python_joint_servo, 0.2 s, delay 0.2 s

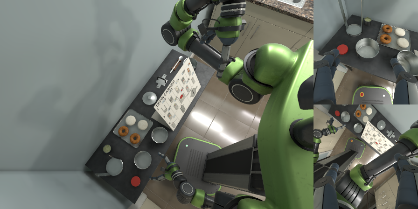R joints 28 83 133 -26 107 14, 246 -240 1473, 8 7 -99, 49 -87 -2, 126, tips 0 -75 146, 12 74 147, -12 74 147. L joints -1 -47 136 52 -53 53, 348 148 935, 77 0 -64, 0 -100 0, 122, tips 0 70 147, 12 -70 148, -12 -70 148. Torso joints 661. Base. Camera 296 161 1937, 15 -35 -92, -95 -31 -4
right.servo_j([0.495, 1.452, 2.325, -0.461, 1.874, 0.245])
right.gripper.move(0.126)
right.move_thumb(0.000, -0.075, 0.146)
right.move_index(0.012, 0.074, 0.147)
right.move_middle(-0.012, 0.074, 0.147)
left.servo_j([-0.023, -0.812, 2.381, 0.909, -0.926, 0.932])
left.gripper.move(0.122)
left.move_thumb(0.000, 0.070, 0.147)
left.move_index(0.012, -0.070, 0.148)
left.move_middle(-0.012, -0.070, 0.148)
torso.move(0.661)
base.move(0.000, 0.000, 0.000)

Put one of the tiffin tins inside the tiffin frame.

right.servo_j([0.687, 1.330, 2.184, -0.186, 1.808, 0.189])
left.servo_j([-0.022, -0.812, 2.381, 0.909, -0.926, 0.932])
left.move_thumb(0.000, 0.071, 0.145)
left.move_index(0.012, -0.070, 0.147)
left.move_middle(-0.012, -0.070, 0.147)
